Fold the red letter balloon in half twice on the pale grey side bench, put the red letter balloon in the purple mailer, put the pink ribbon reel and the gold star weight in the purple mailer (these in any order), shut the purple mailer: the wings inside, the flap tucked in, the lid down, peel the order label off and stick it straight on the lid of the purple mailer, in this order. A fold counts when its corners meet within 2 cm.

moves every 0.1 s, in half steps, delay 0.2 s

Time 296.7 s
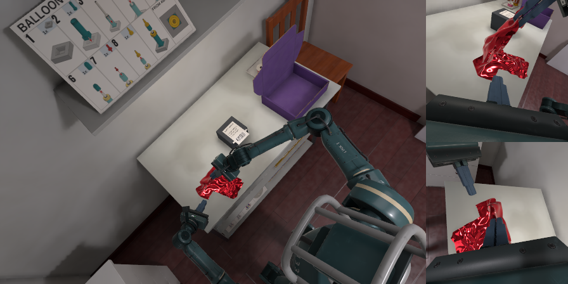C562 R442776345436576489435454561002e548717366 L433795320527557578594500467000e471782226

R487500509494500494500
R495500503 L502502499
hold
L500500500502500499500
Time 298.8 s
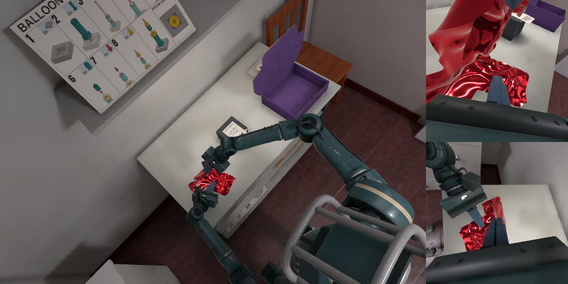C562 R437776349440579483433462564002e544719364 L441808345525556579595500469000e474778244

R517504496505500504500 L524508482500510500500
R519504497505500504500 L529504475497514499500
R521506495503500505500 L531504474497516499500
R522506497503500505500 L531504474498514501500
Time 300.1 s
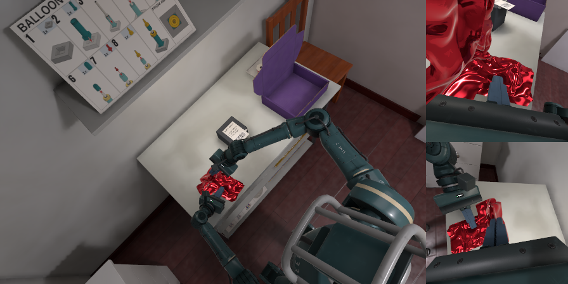C562 R444777347437576487435457562002e550717367 L450810338537555575590500456000e477780239

R530522477518500517500
R536528471521500520500
R539538469521500524500
R537538473523500528500
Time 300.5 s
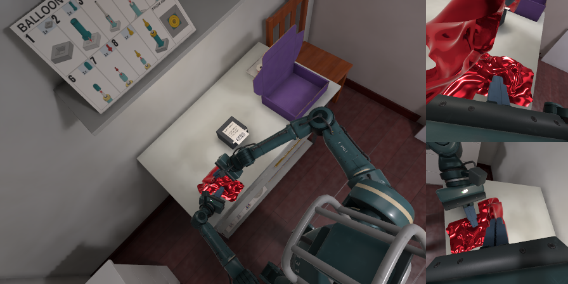C562 R450782342429570495440443556002e556720369 L450810338537555575590500456000e477780239

R534542475526500528500
R529542478526500528500
R527546479526500528500
R527548479527500525500
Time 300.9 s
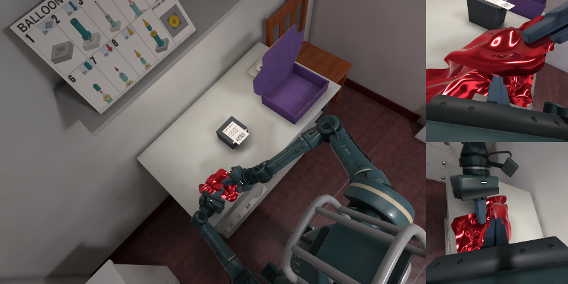C562 R457790337416555506453424544002e567739367 L450810338537555574590500456000e477780239

R522544483524500525500
R517542486523500523500
R514542488523500523500
R509536489521500520500
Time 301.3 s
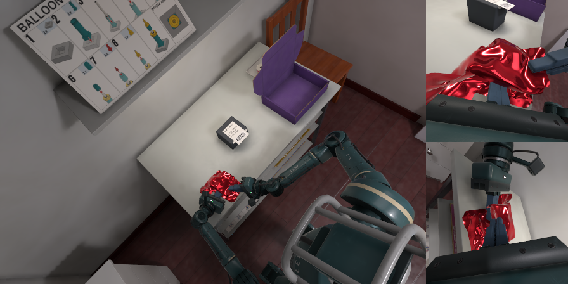C562 R462800333408537514468410530002e576757359 L450810338537555574590500455000e477780239

R506522494513498513500
R502506496
hold
hold
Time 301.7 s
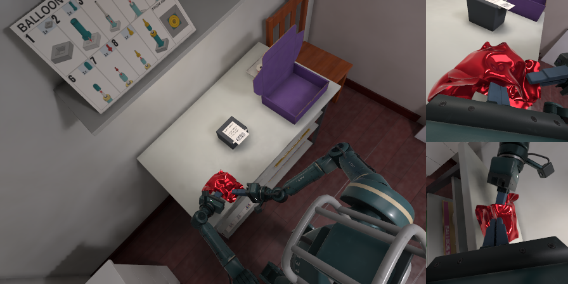C562 R464805332405526517477405521002e579764354 L450810338537555574590500455000e477780239

R498500501 L500504500498500501500
hold
hold
R500508500
R500516500
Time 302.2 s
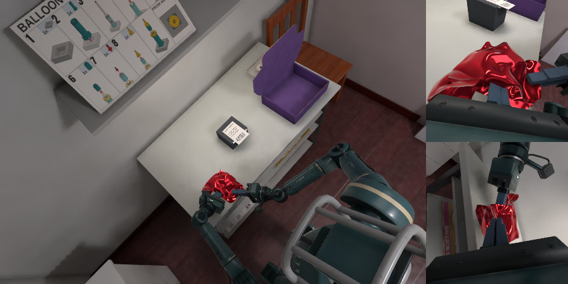C562 R464805332405526517477405521002e579764354 L450810338537556574590500455000e477780239

R500522500
R500520500 L499504496
R500514500 L490496482
L479486466
